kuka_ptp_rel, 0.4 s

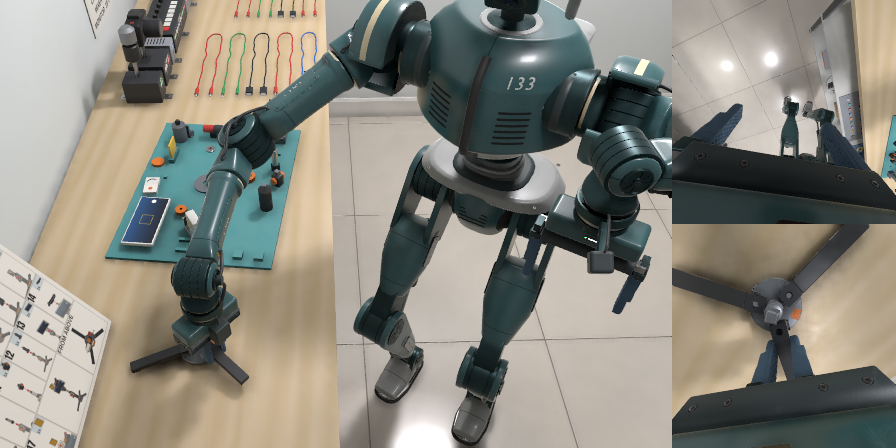R joints 60 30 -66 59 -116 84 123, 573 -262 39, 0 0 -100, -99 14 0, 19. L joints 129 57 -107 112 -65 98 -127, 387 253 372, 0 0 -100, 0 -100 0, 110. Torso joints 394. Base. Camera 1003 269 1025, -59 -37 -71, -53 85 0

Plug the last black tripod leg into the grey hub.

R: PTP_REL {A1 -0.38, A2 -0.93, A3 -0.29, A4 -1.58, A5 -0.28, A6 -0.93, A7 -0.54}
R: GRIP(0.0)
